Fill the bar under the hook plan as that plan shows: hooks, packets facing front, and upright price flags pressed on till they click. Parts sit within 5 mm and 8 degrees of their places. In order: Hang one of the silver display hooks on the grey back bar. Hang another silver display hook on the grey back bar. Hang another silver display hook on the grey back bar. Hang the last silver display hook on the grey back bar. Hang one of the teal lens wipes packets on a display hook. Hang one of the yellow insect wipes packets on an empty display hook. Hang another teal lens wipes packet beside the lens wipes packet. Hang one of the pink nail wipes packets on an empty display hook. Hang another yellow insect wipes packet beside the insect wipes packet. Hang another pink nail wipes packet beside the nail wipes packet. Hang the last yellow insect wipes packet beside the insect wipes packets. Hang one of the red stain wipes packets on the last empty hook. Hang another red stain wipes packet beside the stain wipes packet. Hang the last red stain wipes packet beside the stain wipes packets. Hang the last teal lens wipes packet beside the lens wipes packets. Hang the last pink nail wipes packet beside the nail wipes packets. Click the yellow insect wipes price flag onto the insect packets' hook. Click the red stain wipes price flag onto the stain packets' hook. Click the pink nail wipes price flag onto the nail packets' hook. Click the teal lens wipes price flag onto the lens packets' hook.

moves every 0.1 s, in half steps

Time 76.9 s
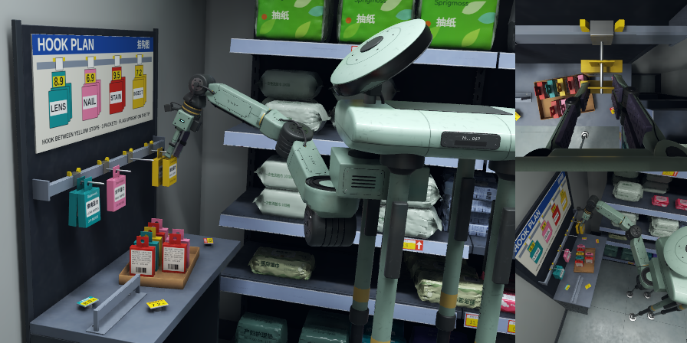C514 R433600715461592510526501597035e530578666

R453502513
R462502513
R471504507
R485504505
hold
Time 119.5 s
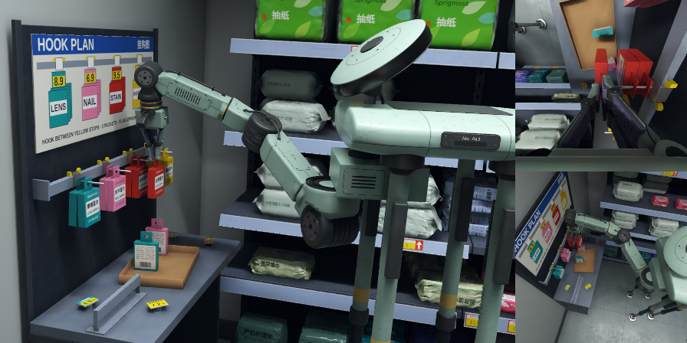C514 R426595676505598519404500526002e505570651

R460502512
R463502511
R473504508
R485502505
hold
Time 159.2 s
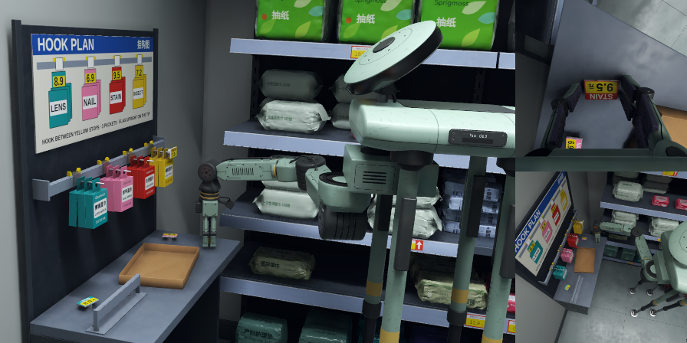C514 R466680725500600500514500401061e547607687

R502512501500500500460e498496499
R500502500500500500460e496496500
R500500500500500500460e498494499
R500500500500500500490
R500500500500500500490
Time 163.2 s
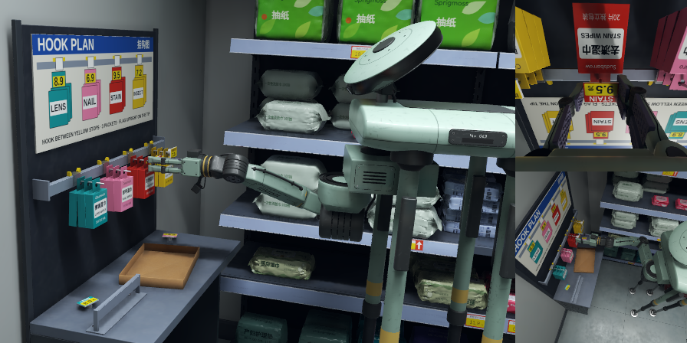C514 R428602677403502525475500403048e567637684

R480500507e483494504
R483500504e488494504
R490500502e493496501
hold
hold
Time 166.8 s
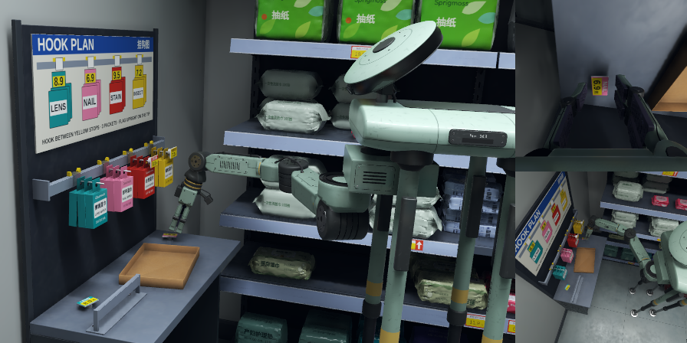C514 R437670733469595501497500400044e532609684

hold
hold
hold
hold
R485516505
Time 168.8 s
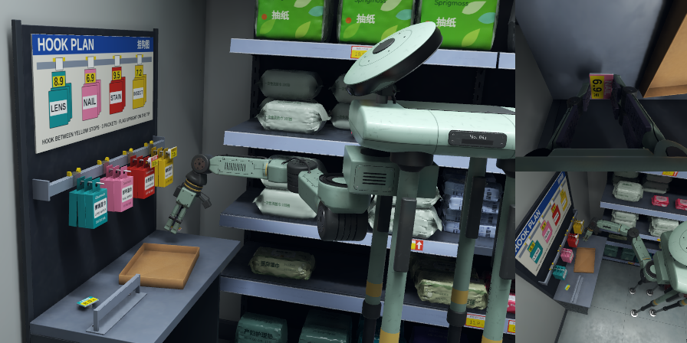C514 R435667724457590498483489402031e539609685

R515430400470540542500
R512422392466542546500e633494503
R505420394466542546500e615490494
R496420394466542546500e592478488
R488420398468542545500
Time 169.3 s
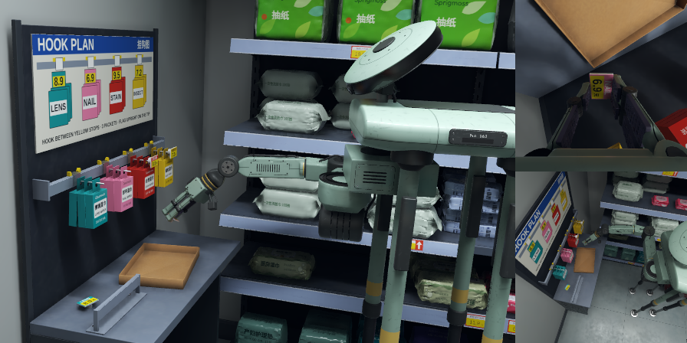C514 R437648698425566498460452422031e571605686

R484426407470538542500e549464486
R482434412471534538500e530518495
R480440418473532534500e515596506
R477432415471536538500
R477426415472540541500
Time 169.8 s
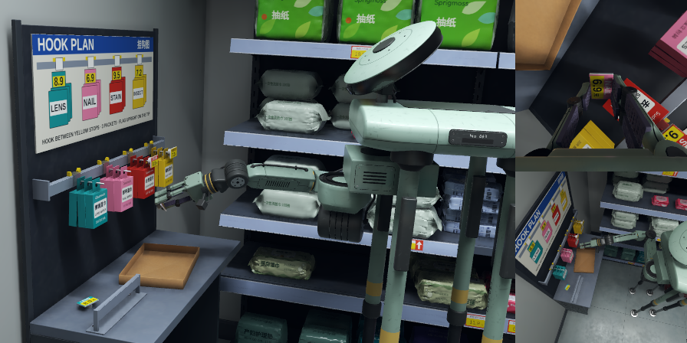C514 R432631675409539512460423450031e577616685

R476420408471544544500
R475416403467546547500e379634489
R475416403467546547500e347598482
R478420407468544545500e324558470
R480430412470542542500e324528466
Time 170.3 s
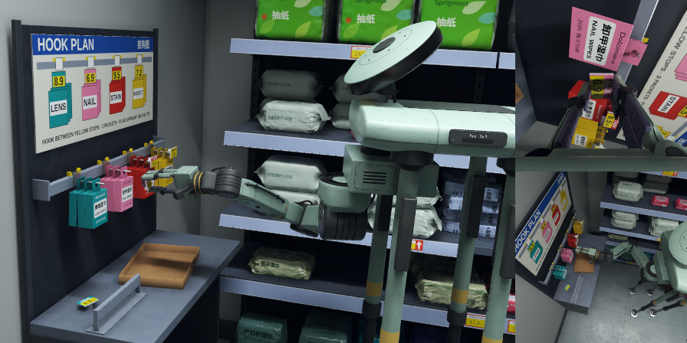C514 R428611653408513538480403484031e546644682

R484442424477536536500e341502460
R488458445484524524500
R490474466489516515500e419506464
R494488484e460510477
hold
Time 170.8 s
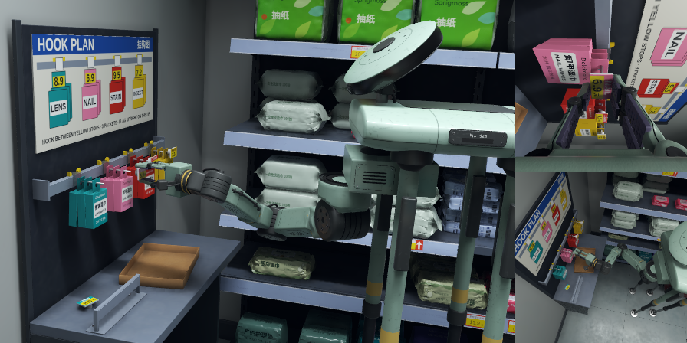C514 R425601640416502554498400501031e519645673

hold
hold
R486500503
R474500506
R468500509
R474500506
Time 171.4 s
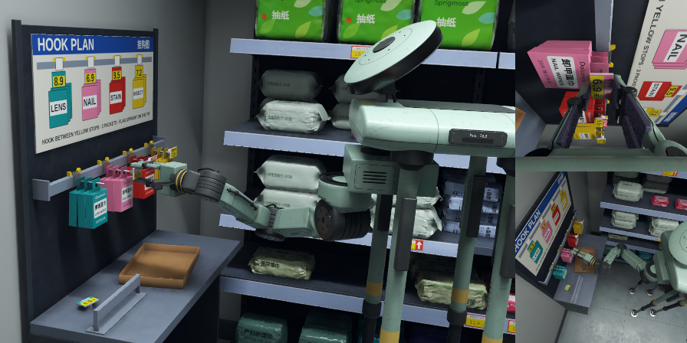C514 R422602641416502554498400501031e518645672

R478500506e494494500
R480502507e497492503
hold
R494502504
hold
hold
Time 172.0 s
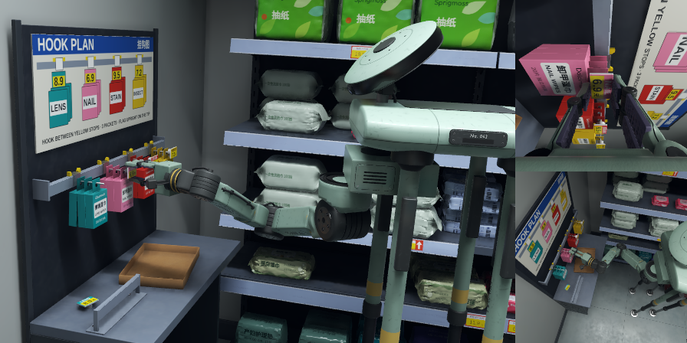C514 R418601642416501554499400500031e517644672

R499504502
R504504502
R504504500
hold
R504502500
hold
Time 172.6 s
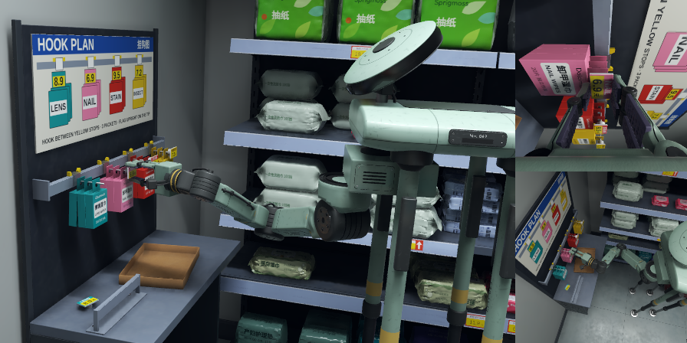C514 R418601642416501554499400500031e517645672

R504502502499502497510
R502502501
R500500500501500498500
R498500499
R503500499
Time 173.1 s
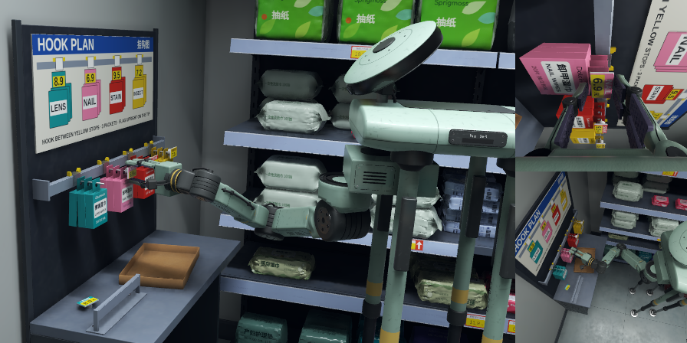C514 R418602642416501554498400500041e517645672

R514500493
R525502487
R533508479502498496500e507500503
R529516473504494491521e508496506
R515530469508490482500e508494508
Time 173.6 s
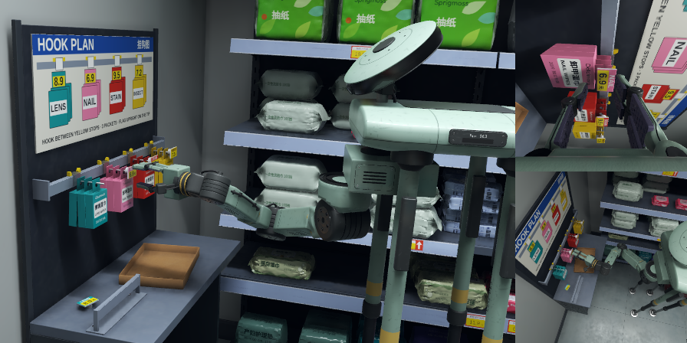C514 R424604637415504552494400498045e519645673

R497546464511484472500e506494507
R486570451518476458500e501486507
R480590440524468447500e498480506
R479604431527462440500e490472504
R477614425528460433500e475466498
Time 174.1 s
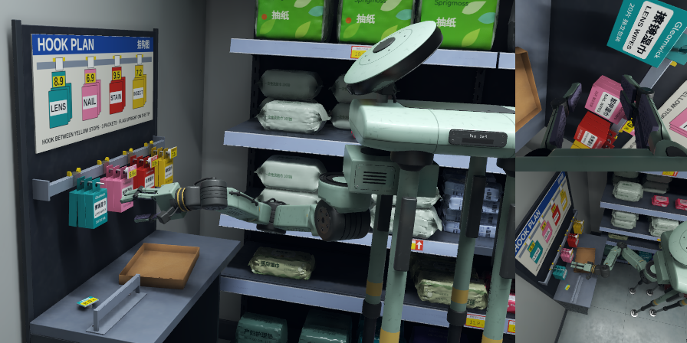C514 R421622625411529535462411476062e518641674

R478614424528460433500e459462489
R477612425528460433500e446460480
R477610430528460433500e438462472
R472608432529458434500e429462462
R462600441529460436500e420462447
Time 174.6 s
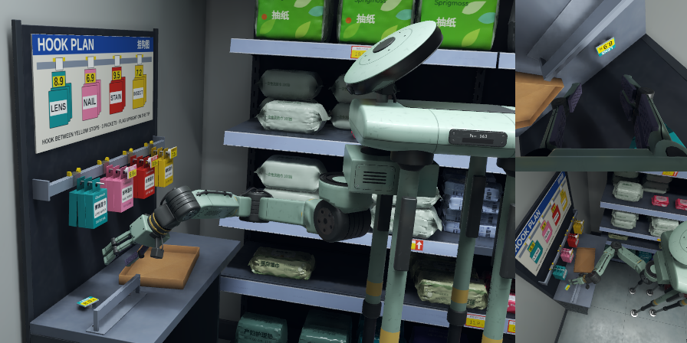C514 R414654604434573520436460434062e504631668

R449586455525464439500e416466435
R439570470524466443500e418464427
R436556482520470452500
R449534492514478467500
R467520497508488480500
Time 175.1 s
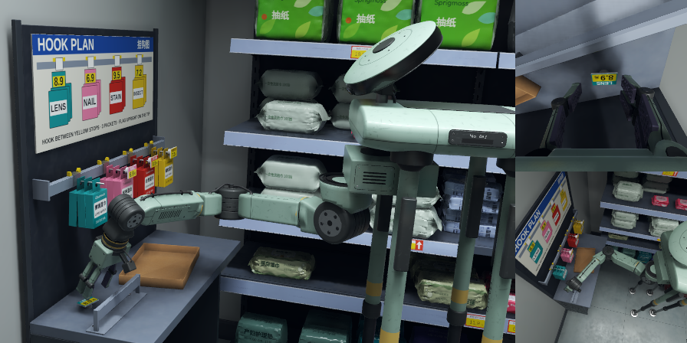C514 R400669598464591522446499416062e485623651

R484508502503494493500
R495502502501498498500
hold
hold
hold
R500500500
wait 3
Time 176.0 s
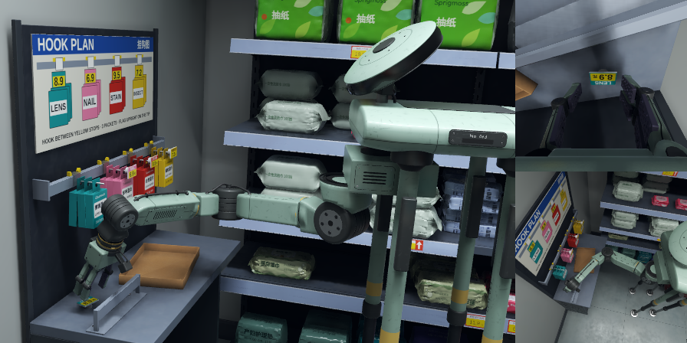C514 R399669598466591522448501415062e484623648

R492516503499498502500
R482534506
R479546509497498501500
R482542508497498501460e501514498
R489528506500498500460
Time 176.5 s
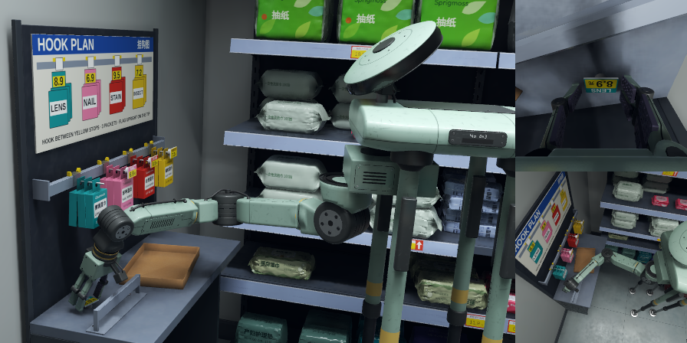C514 R395677600465591521449500414062e484627648

R495510502500500500460
R498502499500500500460
R500500500500500500460
R500500500500500500490
R500500500500500500490
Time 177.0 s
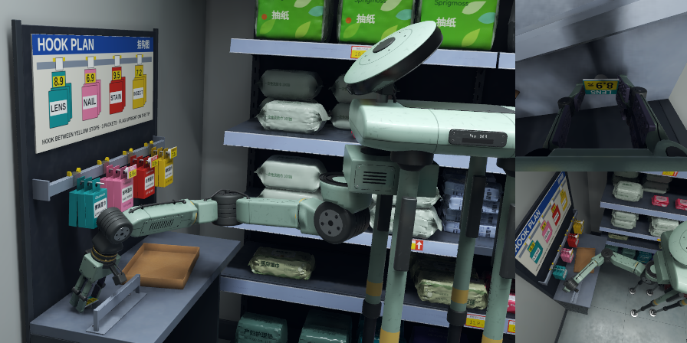C514 R395678600465591521449500414049e484627647

R500500500500500500490
hold
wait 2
R505484498
R511468494501500503500
R518454494504498510500
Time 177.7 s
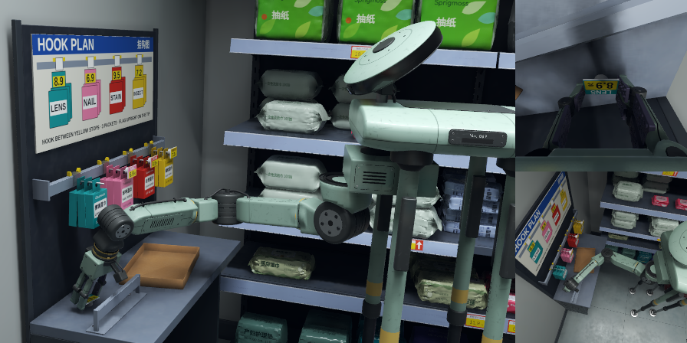C514 R395675600464591521449500414049e484626648

R521446496509496521500
R529428497517494537500e527470539
R539408499523492553500e535458547
R546388499529490566500
R547374502532490574500e536452543
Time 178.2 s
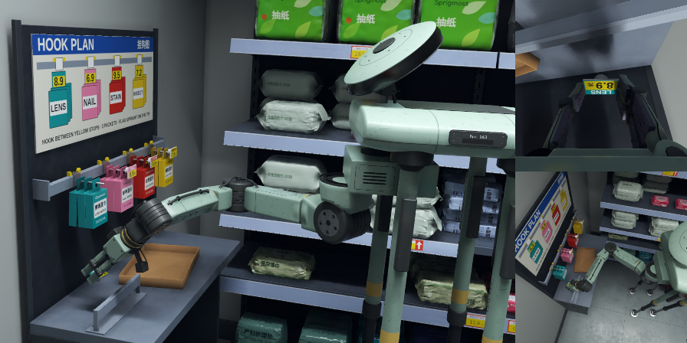C514 R404655599433567530455496411049e491618658

R542360504536490580500e535446536
R533360509536488580500e532444526
R527356513535488582500e532442522
R521356517534488581500e535440521
R517366516530490573500e529448514
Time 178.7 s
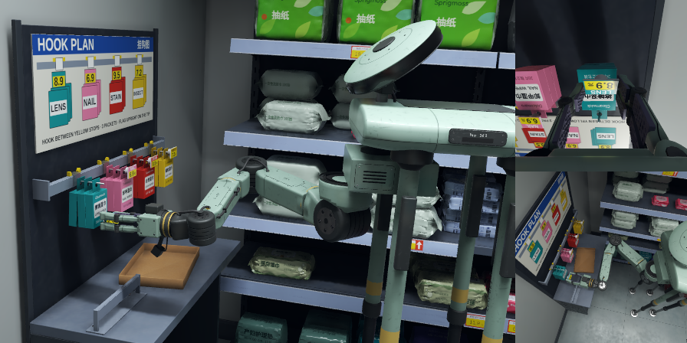C514 R413619601405498531469495405049e500603666

R514390512527492561500e525460513
R510422508521494543500e517472507
R506452507515498528500e509484504
R500476504507500514500e501492498
R499492502502500505500
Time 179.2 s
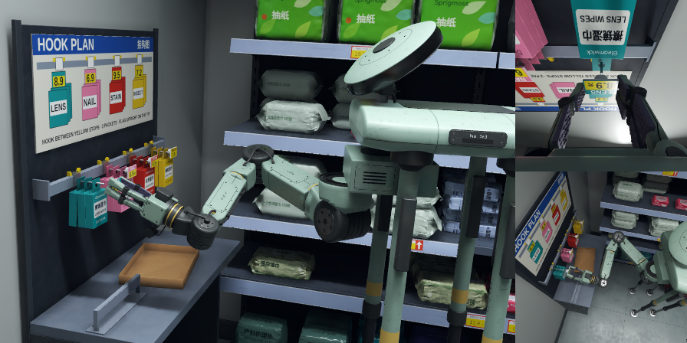C514 R415601603411461523474500403049e504597668

hold
hold
R485502505497500501500
R473502508
R468502509
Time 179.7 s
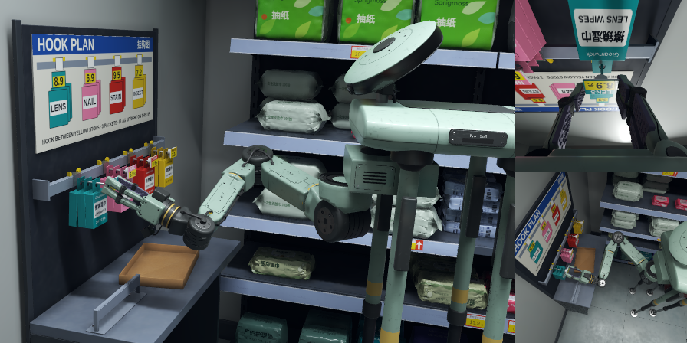C514 R413601604411460524475499403049e504598668

R473500508e495498496
R478500506e497492497
R482500508
R490500504
hold
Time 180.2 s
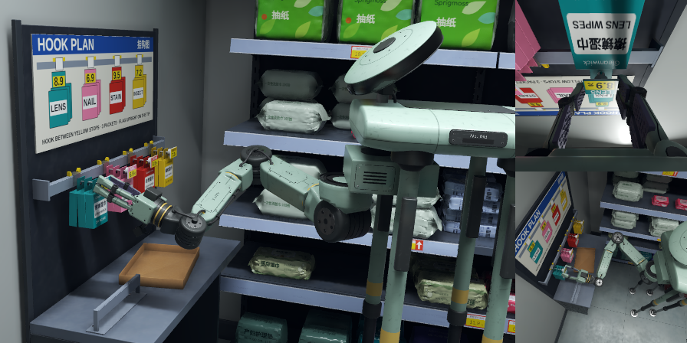C514 R408601605411460524475499403049e503598667

hold
R499502502
R504502502
hold
hold
R502500501499500497510
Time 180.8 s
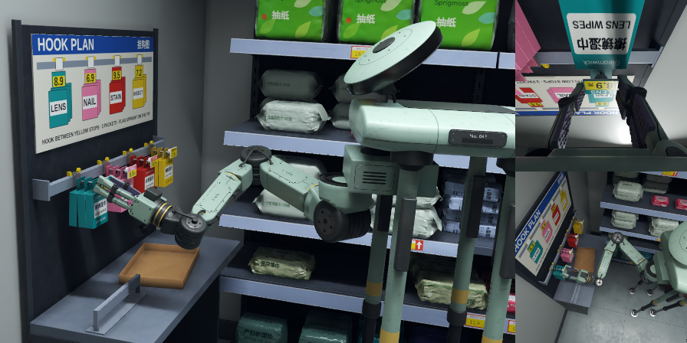C514 R408601605411460523475499403049e503598667

R499500502
R499500502500500500500
R500502500
R513504495
R528504490
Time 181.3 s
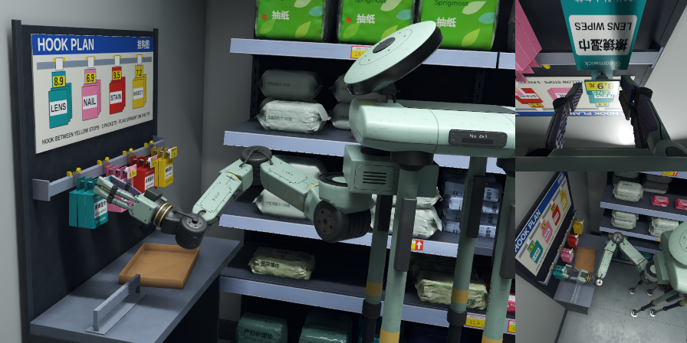C514 R409602605411461523475499403059e503598667

R545502480e499496497
R557498467e492494492
R563484448e480492481
R564472434e465494468
R564466425e455490457
